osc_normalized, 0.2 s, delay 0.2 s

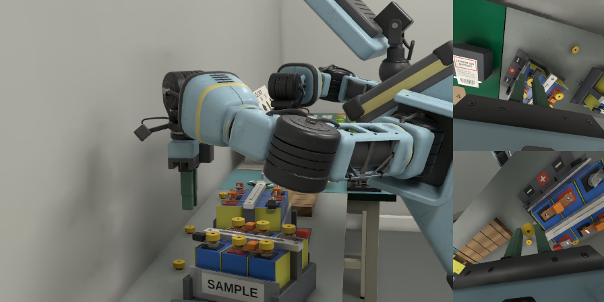R 420 -102 167, 0 0 -100, 28 96 0, 25. L 456 404 203, 0 0 -100, 18 -98 0, 16. Base. Camera -34 1432 511, 37 -91 -18, -93 -37 -2

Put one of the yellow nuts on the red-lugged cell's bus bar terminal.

[0.014, 0.096, -0.035, -0.004, 0.002, 0.125, 1.00, 0.000, 0.000, 0.000, 0.000, 0.000, 0.000, 0.71, 0.000, 0.000, 0.000]
